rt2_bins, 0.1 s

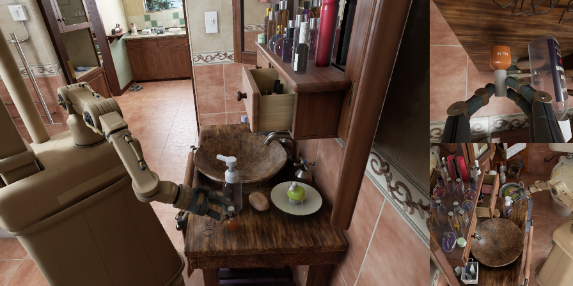R 196 -504 76, 69 -47 -55, 57 82 0, 11, tips 0 -14 122, 10 11 123, -10 11 124. Camera -150 -852 564, 58 64 -49, 71 -70 -7

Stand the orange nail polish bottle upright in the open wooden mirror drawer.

0 128 128 138 128 128 128 255 128 128 128 128 128 128 128 128 128
